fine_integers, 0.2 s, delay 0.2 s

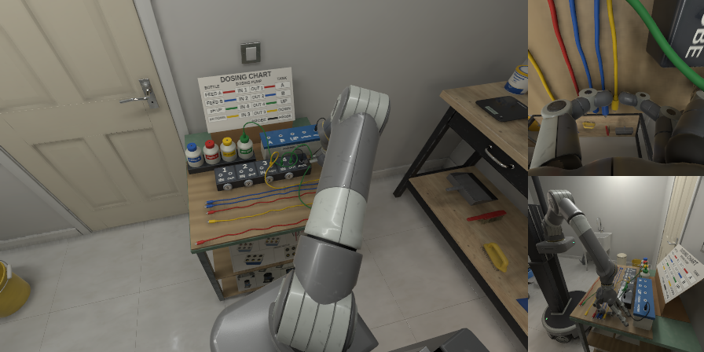R 521 -466 778, -5 -15 -99, 94 -33 0, 8, tips 0 -17 157, 30 124 157, 0 14 160, -30 124 157. Base. Head -28 50. Camera 8 121 1665, 57 -30 -77, -46 -89 0
52067,-46627,77837,24834,17604,-1933,823,0,-1732,15720,3034,12403,15733,0,1421,15986,-3034,12445,15686,0,0,0,-4804,8779

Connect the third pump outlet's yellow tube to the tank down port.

52125,-46659,77623,24797,17622,-1919,172,0,-1783,15732,3034,12428,15692,0,657,15995,-3034,12417,15684,1,0,0,-4802,8779
